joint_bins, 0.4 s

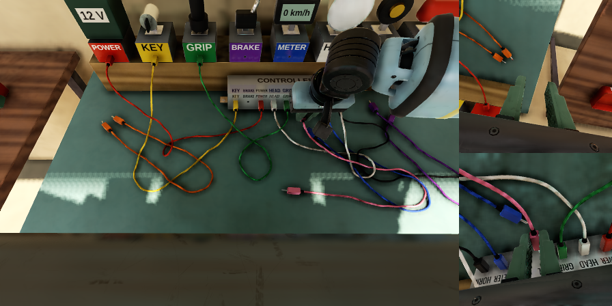R joints 116 43 -97 111 68 -77 71, 534 -182 47, 30 0 -95, -1 100 -1, 11. L joints 113 83 -65 124 88 -91 40, 441 402 200, 31 -1 -95, 1 100 -1, 27. Torso joints 376. Base. Head 0 60. Camera 192 0 460, 50 0 -87, 0 -100 0

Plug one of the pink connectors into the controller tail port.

126 125 128 121 126 130 125 1 128 128 128 128 128 128 128 63 128 128 128 128 128 128
